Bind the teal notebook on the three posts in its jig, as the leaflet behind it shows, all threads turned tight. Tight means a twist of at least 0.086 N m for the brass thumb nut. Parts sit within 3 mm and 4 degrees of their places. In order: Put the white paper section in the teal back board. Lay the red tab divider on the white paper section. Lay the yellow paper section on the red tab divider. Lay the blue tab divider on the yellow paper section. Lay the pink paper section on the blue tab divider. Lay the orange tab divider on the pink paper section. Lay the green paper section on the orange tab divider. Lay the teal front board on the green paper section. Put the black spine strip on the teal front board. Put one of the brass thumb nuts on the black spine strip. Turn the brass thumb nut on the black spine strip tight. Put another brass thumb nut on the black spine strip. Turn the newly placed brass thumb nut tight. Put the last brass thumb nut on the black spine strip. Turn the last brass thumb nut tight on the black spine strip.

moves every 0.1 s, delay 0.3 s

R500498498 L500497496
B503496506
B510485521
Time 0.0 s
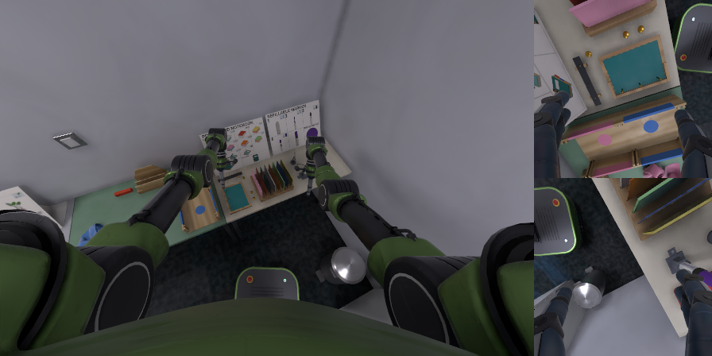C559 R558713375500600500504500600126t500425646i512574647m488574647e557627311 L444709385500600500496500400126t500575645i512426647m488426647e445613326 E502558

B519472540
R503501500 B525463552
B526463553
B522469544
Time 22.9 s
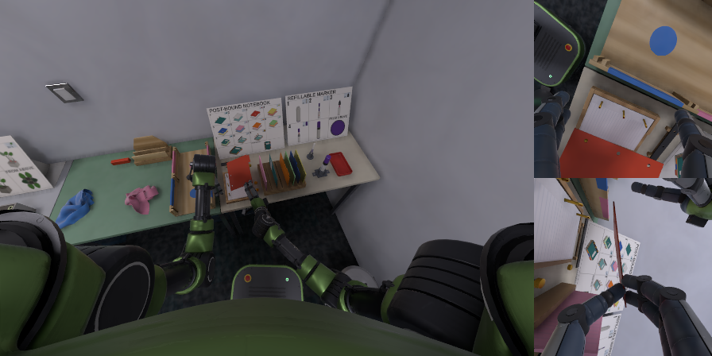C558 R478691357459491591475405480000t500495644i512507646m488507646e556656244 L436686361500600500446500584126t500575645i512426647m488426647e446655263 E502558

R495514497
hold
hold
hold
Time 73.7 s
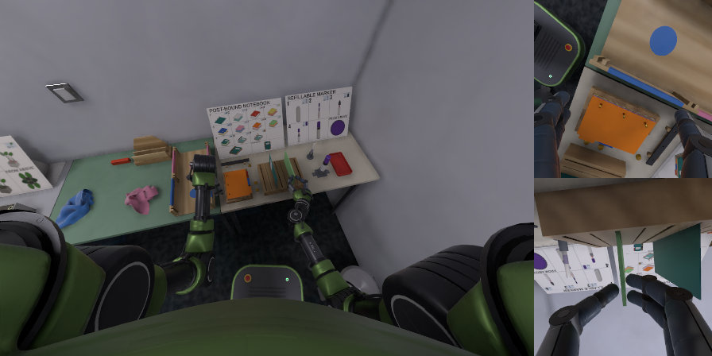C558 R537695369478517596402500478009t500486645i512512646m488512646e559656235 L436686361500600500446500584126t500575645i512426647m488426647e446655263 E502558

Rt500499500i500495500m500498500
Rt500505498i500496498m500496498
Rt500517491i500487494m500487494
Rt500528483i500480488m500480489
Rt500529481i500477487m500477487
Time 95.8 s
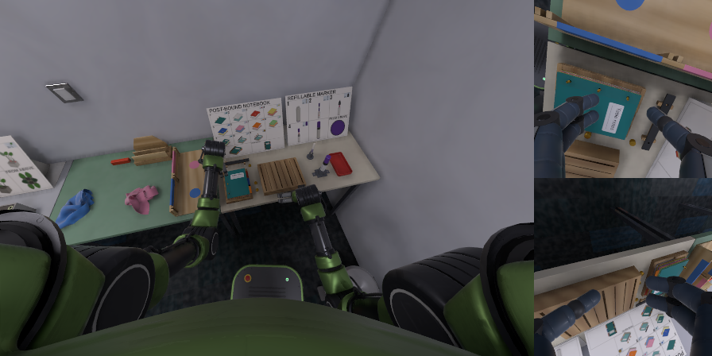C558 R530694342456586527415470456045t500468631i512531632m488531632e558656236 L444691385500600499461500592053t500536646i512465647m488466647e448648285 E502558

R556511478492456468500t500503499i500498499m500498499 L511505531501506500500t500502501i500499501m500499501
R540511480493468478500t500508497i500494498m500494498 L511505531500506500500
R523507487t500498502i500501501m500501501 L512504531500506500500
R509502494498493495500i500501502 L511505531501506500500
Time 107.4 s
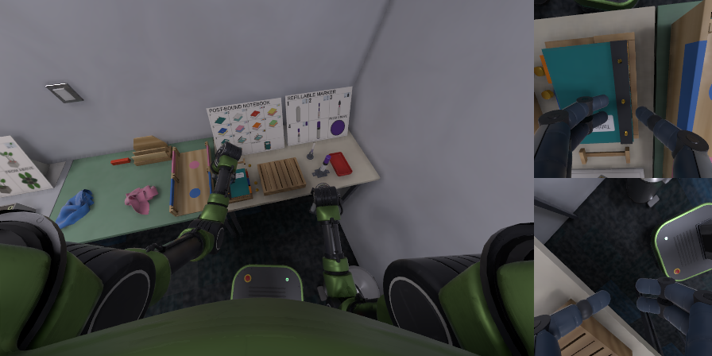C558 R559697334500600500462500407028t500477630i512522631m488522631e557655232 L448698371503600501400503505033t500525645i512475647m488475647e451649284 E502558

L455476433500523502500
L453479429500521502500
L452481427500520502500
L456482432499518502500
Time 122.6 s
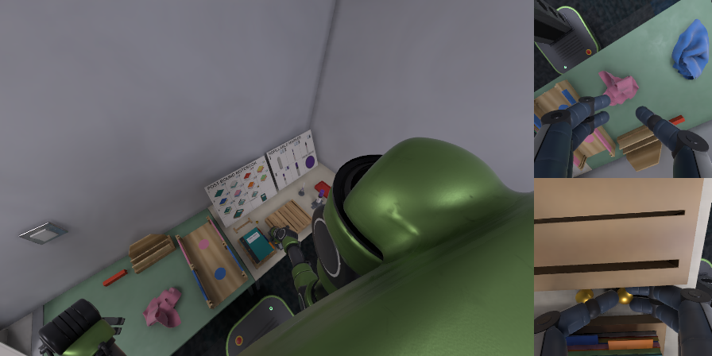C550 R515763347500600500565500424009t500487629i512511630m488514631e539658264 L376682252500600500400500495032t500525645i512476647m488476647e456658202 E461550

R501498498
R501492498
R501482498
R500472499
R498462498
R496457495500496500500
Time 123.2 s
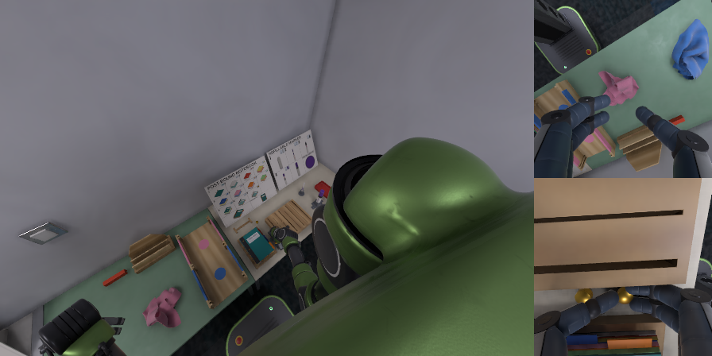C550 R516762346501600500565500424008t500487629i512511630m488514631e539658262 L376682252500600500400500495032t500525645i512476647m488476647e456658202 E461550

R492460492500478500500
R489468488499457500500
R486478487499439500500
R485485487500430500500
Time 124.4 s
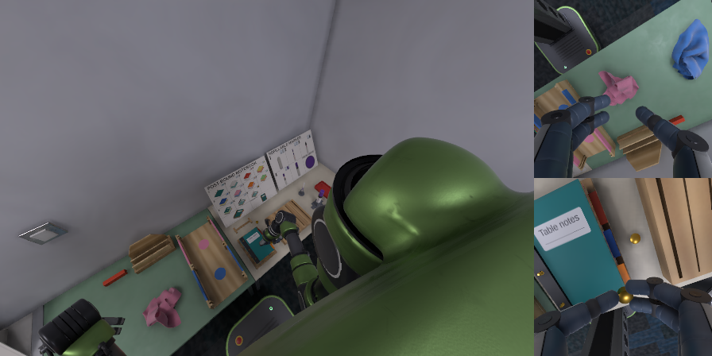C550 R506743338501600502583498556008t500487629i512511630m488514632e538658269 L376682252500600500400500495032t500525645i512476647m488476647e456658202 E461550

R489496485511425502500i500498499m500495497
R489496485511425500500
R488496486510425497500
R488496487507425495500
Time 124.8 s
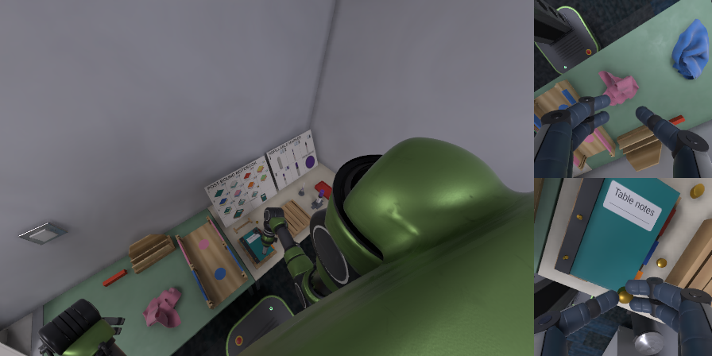C550 R503742334498600507516493599008t500487629i512511630m488514632e538659271 L377682251500600500400500495032t500525645i512476647m488476647e456658201 E461550

R487496488503426492500
R487496488500426490500
R487496489496426488500
R487496488492425487500
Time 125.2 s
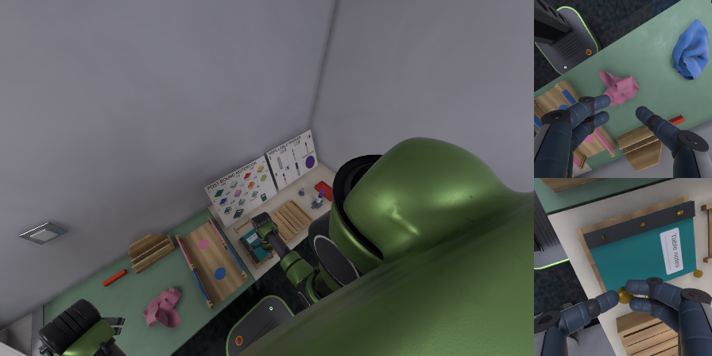C550 R498741331491599513439484577008t500487629i512511630m488514631e541658270 L376682252500600500400500495032t500525645i512476647m488476647e456658202 E461550

R488496488493425489500
R488496488496425492500
R489496488499425497500
R489496487500425499500
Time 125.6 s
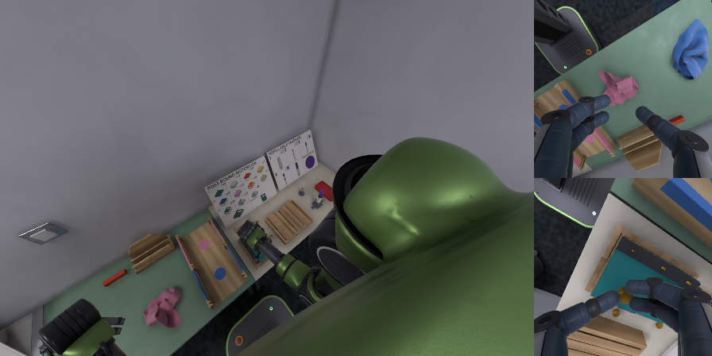C550 R494740327497600503400496509008t500487629i512511630m488514631e540659272 L377682252500600500400500495032t500525645i512476647m488476647e456658202 E461550

R489496487500425500500
R489497487500425500500
R489503488500425500500
R489510488500426501500
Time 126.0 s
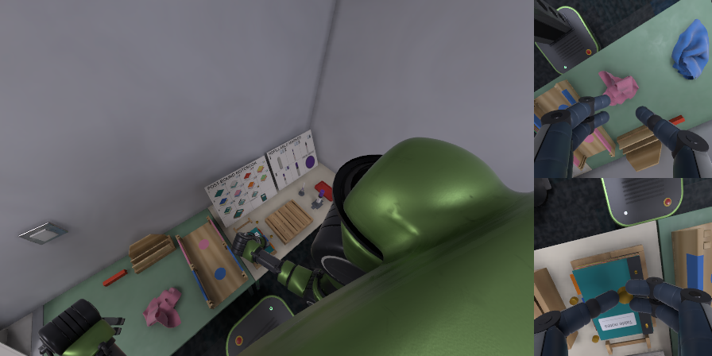C550 R490739324501600500426500433008t500487629i512511630m488514631e549658268 L377682252500600500400500495032t500525645i512476647m488476647e456658202 E461550

R491518491500430501500
R495523494500434502500
R498521497500448502500
R500515499501466503500
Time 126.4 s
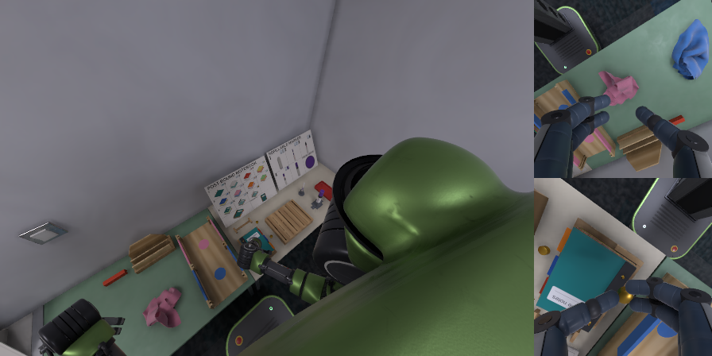C550 R486740320502600499498499400008t500487629i512511630m488514631e557656264 L376682252500600500400500495032t500525645i512476647m488476647e456658202 E461550

R500508500501482502500
hold
R500501500
R500500500500500501500
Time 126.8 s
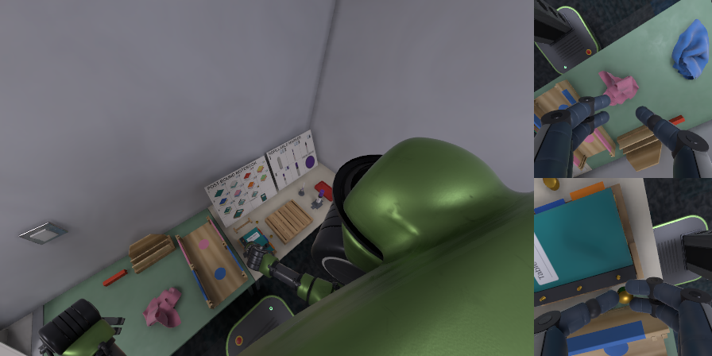C550 R485746319502600500550499414008t500487629i512511630m488514631e559655260 L376682252500600500400500495032t500525645i512476647m488476647e456658202 E461550

hold
hold
R503504504499500501500
R505509508
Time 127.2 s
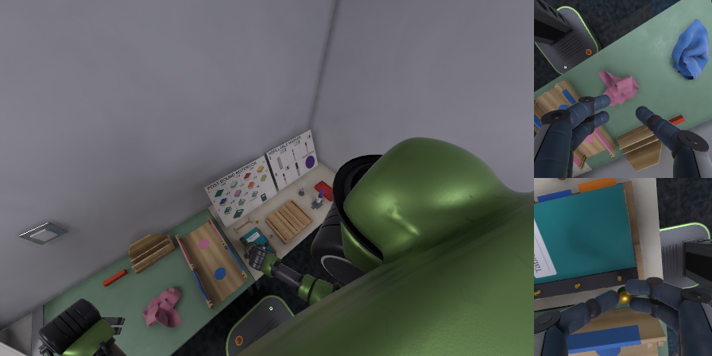C550 R485747319501600501554500416008t500487629i512511630m488514631e559655260 L376682252500600500400500495032t500525645i512476647m488476647e456658202 E461550

R505511508
R503511505
R502507502
hold
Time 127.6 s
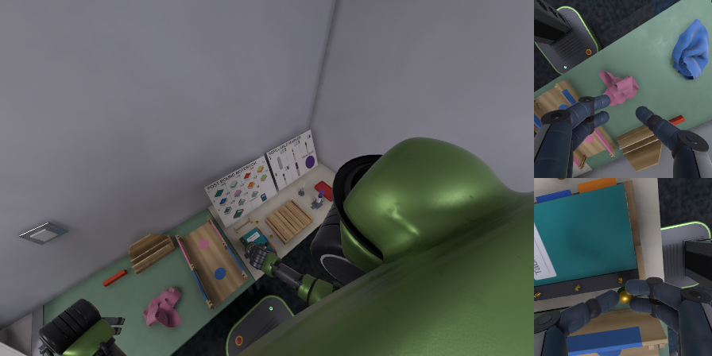C550 R486748321500600500554500416008t500487629i512511630m488514631e557655259 L376682252500600500400500495032t500525645i512476647m488476647e456658202 E461550

hold
hold
R500500500
R500500500501500500500
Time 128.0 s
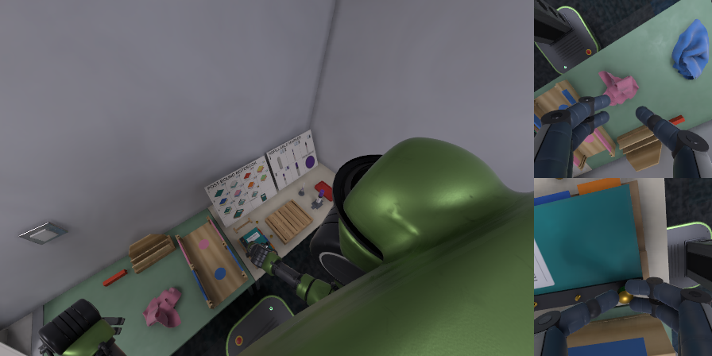C550 R487751322500600499554500416008t500487629i512511630m488514631e556655260 L376682252500600500400500495032t500525645i512476647m488476647e456658202 E461550

R500502500
R500503500
hold
hold
hold
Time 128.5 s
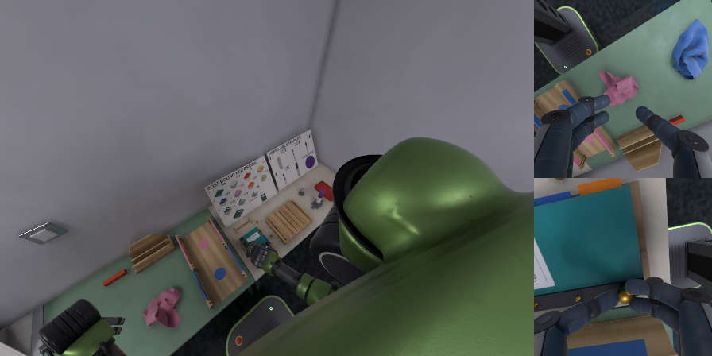C550 R487751322500600500554500416008t500487629i512511630m488514631e556655260 L376682252500600500400500495032t500525645i512476647m488476647e456658202 E461550

hold
R501500499499514500500t500504499i500497499m500494497
R501500499499529500500t500504498m500493496
R500500499500541500500
R500500499501553500500
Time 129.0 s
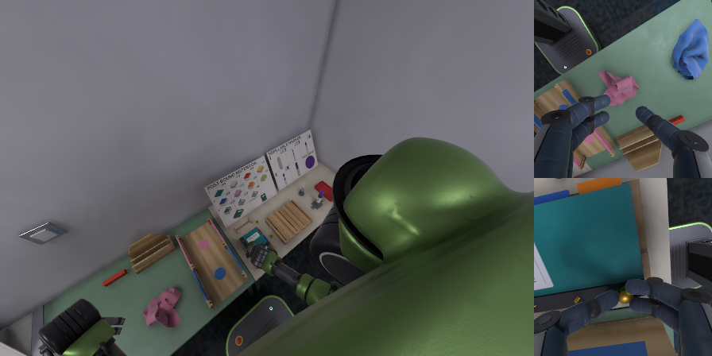C550 R486752322500600500552500415008t500487629i512511630m488514631e556655260 L376682252500600500400500495032t500525645i512476647m488476647e456658202 E461550

R500500500501564500500
R500500500501574500500m500494497
R500500500501580500500
R500500500501582499500
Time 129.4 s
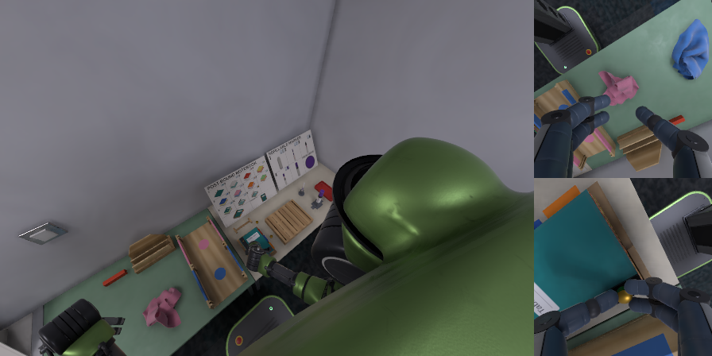C550 R487752321500600499503499400008t500486629i512510630m488513631e553657265 L376682252500600500400500495032t500525645i512476647m488476647e456658202 E461550

R500499500500583499500
R500499500499583499500
R500499500499582499500
R500499500499582499500
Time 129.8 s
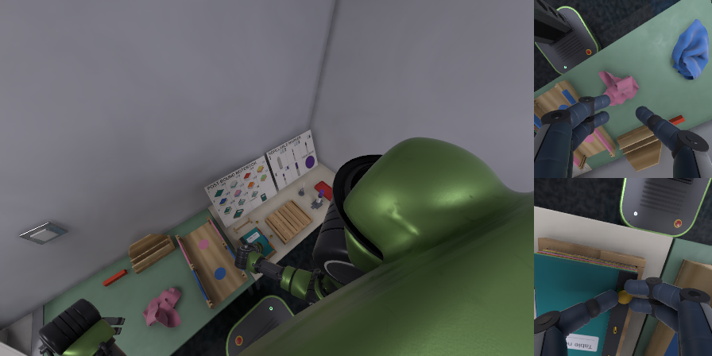C550 R487752322498600500426499433008t500486629i512510630m488513631e543658272 L376682252500600500400500495032t500525645i512476647m488476647e456658202 E461550

R500499500499582499500
R500499501498583499500
R500499501498583499500
R500499501498582500500
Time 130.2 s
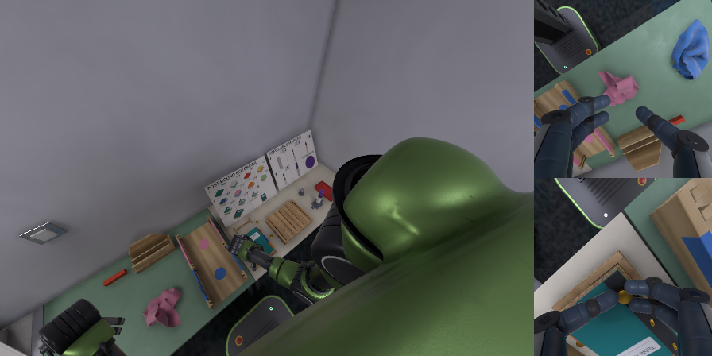C550 R487752321499600501401498515008t500486629i512510630m488513631e533659278 L377682252500600500400500495032t500525645i512476647m488476647e456658202 E461550

R500499501499582500500
R500499500499582500500
R500499500499583501500
R500499500499583501500
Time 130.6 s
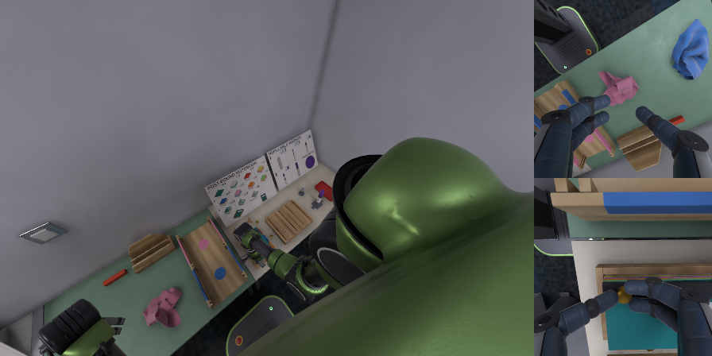C550 R487752321500600501450499586008t500486629i512510630m488513631e532658280 L377682252500600500400500495032t500525645i512476647m488476647e456658202 E461550

R500499500499583502500
R500499500499583502500
R500499500499583502500
R500499500499583502500
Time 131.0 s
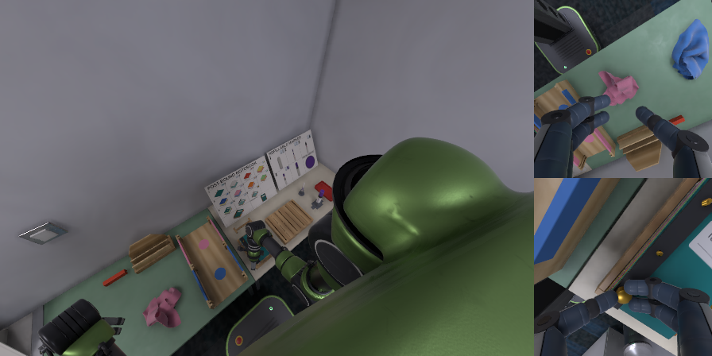C550 R487752321501600501535498594008t500486629i512510630m488513631e538659274 L377682252500600500400500495032t500525645i512476647m488476647e456658202 E461550

R500499500500583501500
R500499500500577502500
R500499500501566502500
R501499499501556502500
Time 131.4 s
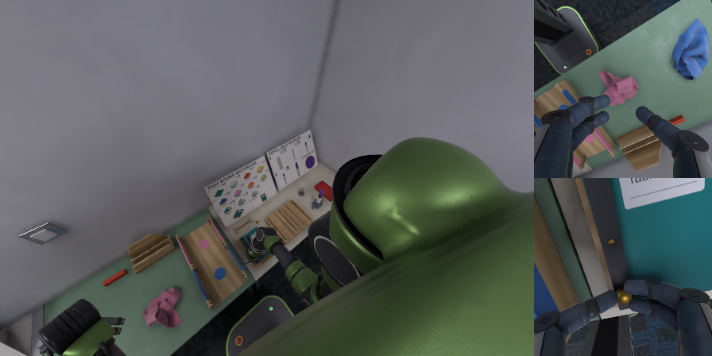C550 R486752322502600500595498531008t500486629i512510630m488513631e545657263 L376682252500600500400500495032t500525645i512476647m488476647e456658202 E461550

R500499499501544502500t500504498i500499499m500496498
R500499499501517501500t500501500i500499500m500499500
R500499499501489501500t500499500i500501500m500501500
R500499499501467501500t500497500i500502500m500502500
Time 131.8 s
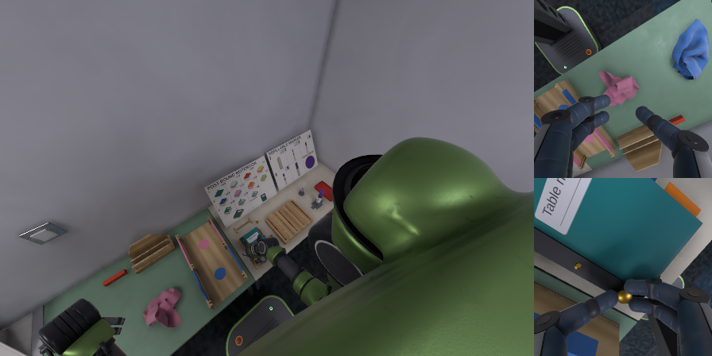C550 R487752322501600499594499466008t500486629i512510630m488513631e551656257 L376682252500600500400500495032t500525645i512476647m488476647e456658202 E461550

R500500499500451501500t500496500i500504500m500504500
R499500499500437501500i500504500m500504500
R499499500500427501500t500498500
R499498500500421501500i500503500
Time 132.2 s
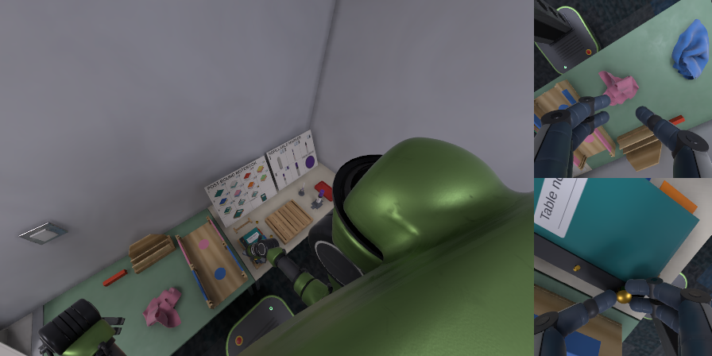C550 R487752321501600500599499486013t500483630i512512630m488515631e550656258 L376682252500600500400500495032t500525645i512476647m488476647e456658202 E461550

R500497499499419501500i500503500
R501498499499418500500
R501498499499418499500
R501499499499418499500
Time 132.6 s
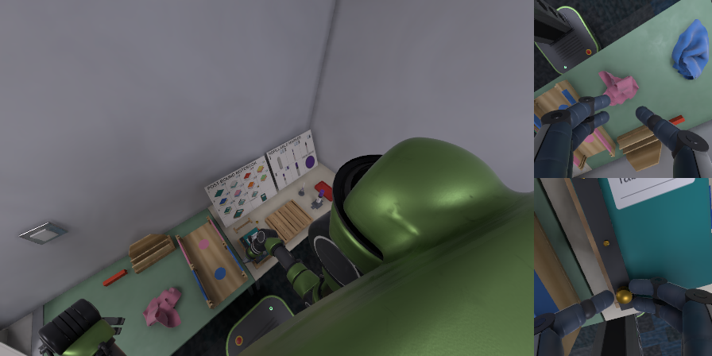C550 R486752321500600501578499562019t500481630i512516630m488518631e542658266 L376682252500600500400500495032t500525645i512476647m488476647e456658202 E461550

R501499499499418499500
R502499499499418499500
R502499500500418498500
R502499500500418498500
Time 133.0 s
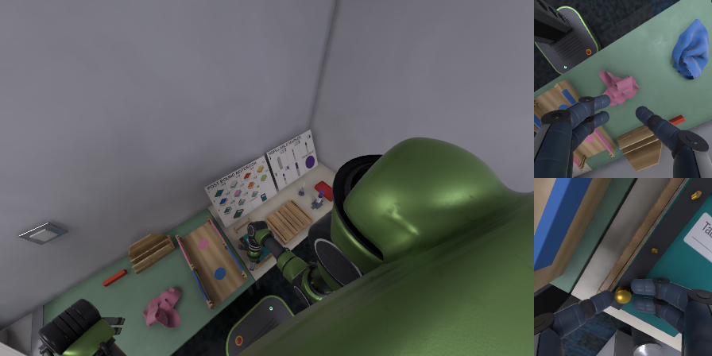C550 R486752321499600501501499600019t500481630i512517630m488518631e535659277 L377682252500600500400500495032t500525645i512476647m488476647e456658201 E461550

R501499500501418498500
R501499499500418499500
R501499499500418499500
R501499499500418499500
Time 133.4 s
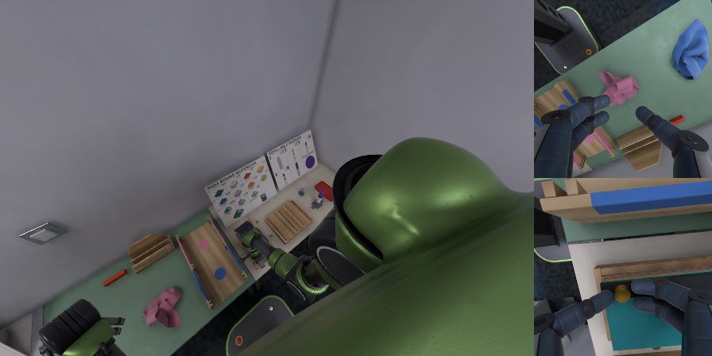C550 R487752321499600500423499563019t500481630i512517630m488518631e532658280 L377682251500600500400500495032t500525645i512476647m488476647e456658201 E461550

R501499500501418499500
R501499500501418500500
R501499500501418500500
R501499500501418500500
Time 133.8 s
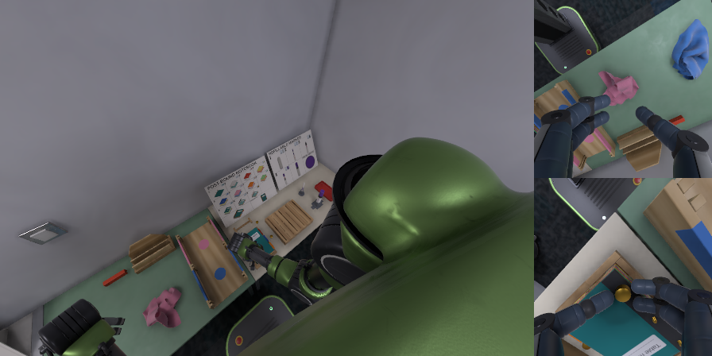C550 R487752321499600500402499479019t500481630i512517630m488518631e536659276 L377682252500600500400500495032t500525645i512476647m488476647e456658202 E461550

R501499500501418500500
R500499500501418501500t500501500i500499500m500498499
R500499499502425501500t500505500i500495500m500494499
R500500499502435502500
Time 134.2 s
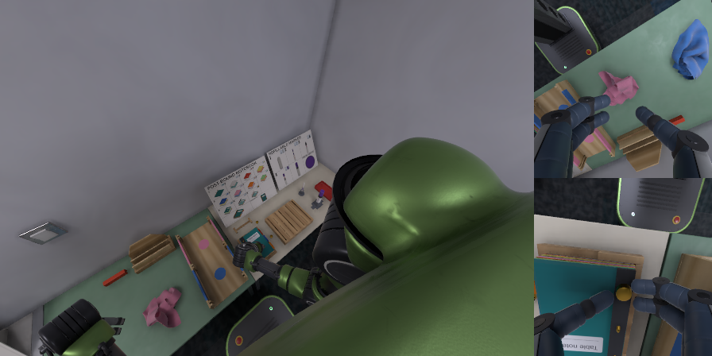C550 R487752322500600499455499411019t500481630i512517630m488518631e547658270 L377682252500600500400500495032t500525645i512476647m488476647e456658202 E461550

R500500499501444502500t500505500i500495500m500495500
R500500500501454502500t500501500i500495500m500495500
R500500501501469502500i500495500m500495500
R500500501t500502498i500499499m500499499
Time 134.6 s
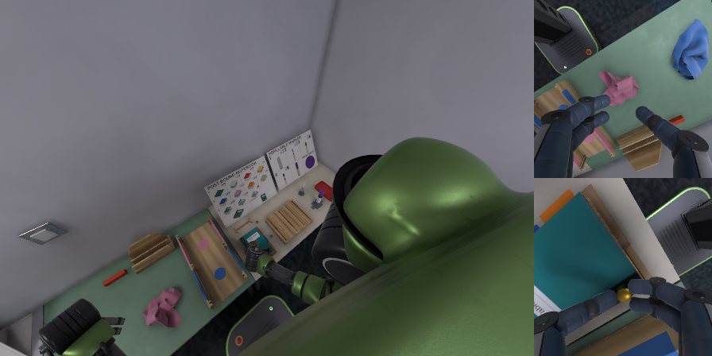C550 R487752321501600499529499404010t500485630i512513631m488513630e555656263 L376682252500600500400500495032t500525645i512476647m488476647e456658202 E461550

R500500501t500505497i500498498m500498498
Rt500507496i500497497m500497497
Ri500496497
Rt500505498m500495498
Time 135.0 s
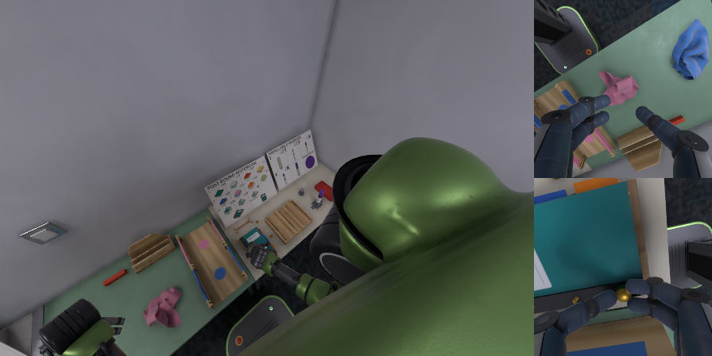C550 R487752322500600500554500416009t500486629i512512631m488512631e556655260 L376682252500600500400500495032t500525645i512476647m488476647e456658202 E461550

R500500499500510500500i500495497
R501500499500524500500
R501500499500538500500m500495497
R501500500500549500500
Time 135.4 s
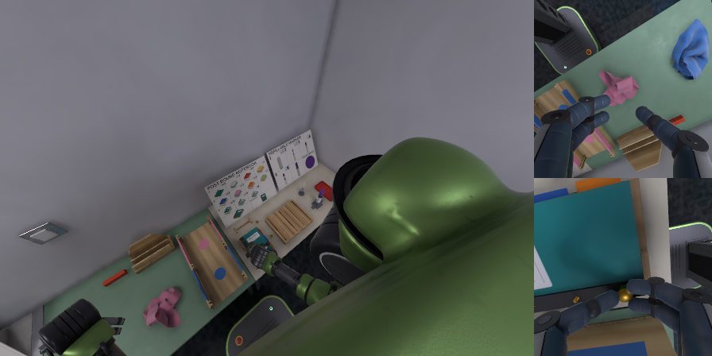C550 R486752322500600500553500415008t500487629i512513631m488512631e556655260 L376682252500600500400500495032t500525645i512476647m488476647e456658202 E461550

R501500500500561500500
R501500500500571500500
R501500500501578500500
R501500500501581499500
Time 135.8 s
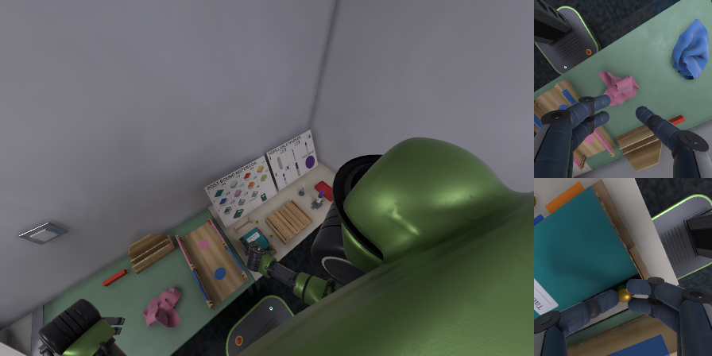C550 R487752321500600499509499400008t500487629i512512630m488512631e554656265 L376682252500600500400500495032t500525645i512476647m488476647e456658202 E461550

R501500500500582499500
R500500499499583499500
R500499499499583499500
R500499499499583499500
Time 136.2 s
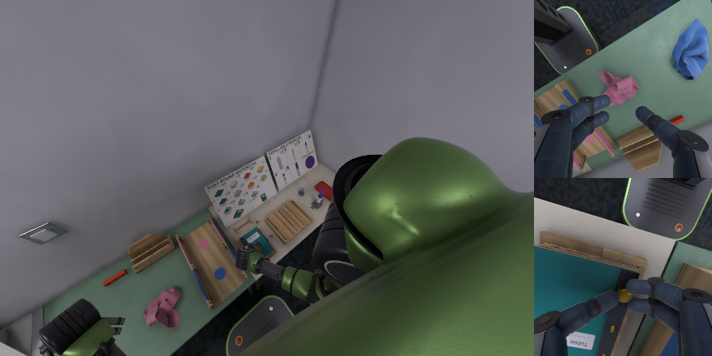C550 R487752322499600500431499428008t500487629i512513630m488512630e543658272 L376682252500600500400500495032t500525645i512476647m488476647e456658202 E461550

R500499499499582499500
R500499499498582499500
R500499499498582500500
R500499500498582500500
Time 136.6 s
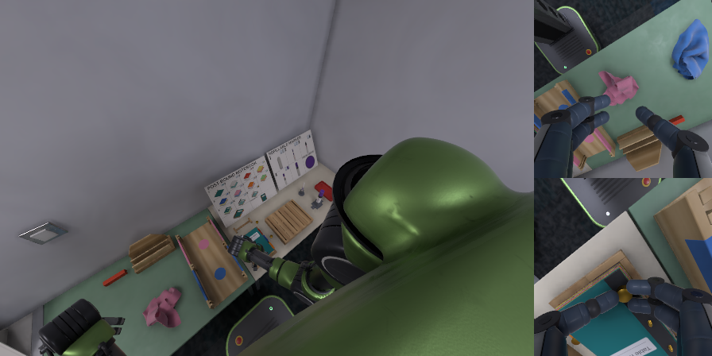C550 R487752321499600501400499509008t500487629i512512630m488512630e534659277 L376682252500600500400500495032t500525645i512476647m488476647e456658202 E461550

R499499500499582500500
R499499500499583500500
R499499500499583501500
R499499500499583502500
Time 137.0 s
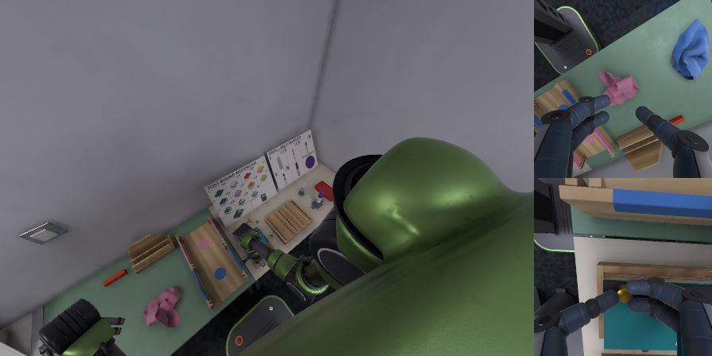C550 R487752321500600501444499583008t500487629i512512630m488512630e532658280 L377682252500600500400500495032t500525645i512476647m488476647e456658202 E461550

R499499500499583502500
R499499501499583502500
R499499501499583502500t500504499
R499499501500583501500
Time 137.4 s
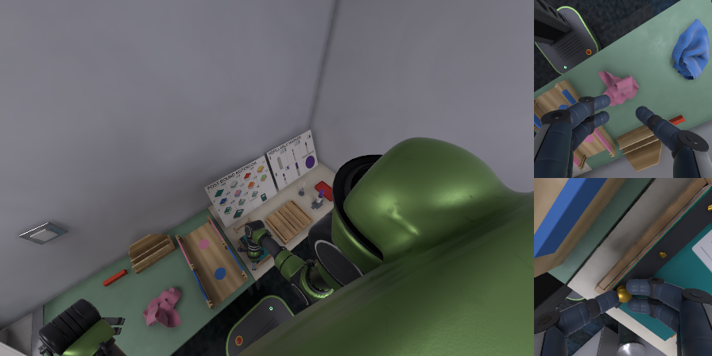C550 R487752321501600501529499596008t500487629i512512630m488512630e537659274 L377682252500600500400500495032t500525645i512476647m488476647e456658202 E461550

R500499501500583501500
R500499501501579501500
R500499501501569502500
R500499500501559502500
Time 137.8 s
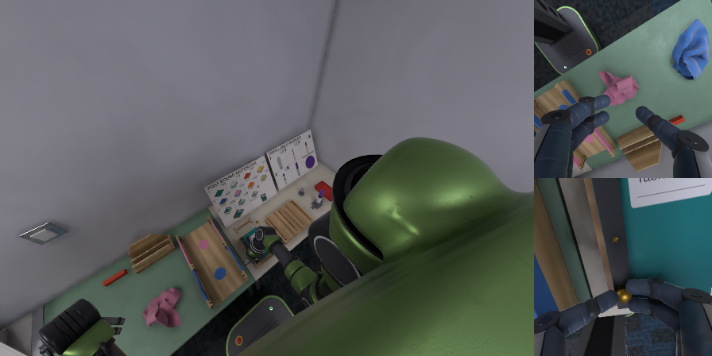C550 R486752321502600500593498537009t500486629i512512630m488512630e544658264 L376682252500600500400500495032t500525645i512476647m488476647e456658202 E461550

R500499500501550502500t500504499i500496498
R500499500501525502500t500501499i500498499m500498499
R500499500501497501500t500499500i500501500m500501500
R500499500501472501500t500498500i500502500m500502500
